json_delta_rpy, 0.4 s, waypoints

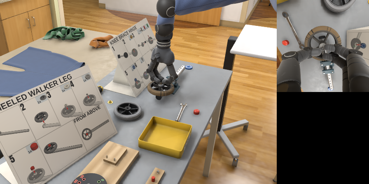R 798 -261 919, -1 0 -100, 100 -1 -1, 5, tips 0 -16 158, 15 13 161, -15 10 160. Base. Camera 116 740 1585, 55 -66 -51, -77 -64 1

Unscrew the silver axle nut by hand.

{"arm": {"position": {"x": 1.3, "y": 0.4, "z": 0.0}, "rotation": {"roll": 0.1, "pitch": 0.1, "yaw": 16.7}, "grip": 0.00, "thumb": {"thumb_x": 0.0, "thumb_y": 8.0, "thumb_z": -4.2}, "index": {"index_x": 0.0, "index_y": -6.7, "index_z": -4.4}, "middle": {"middle_x": 0.0, "middle_y": -4.9, "middle_z": -3.3}}, "base": {"forward": -0.7, "left": 0.0, "turn_left": 0.0}}
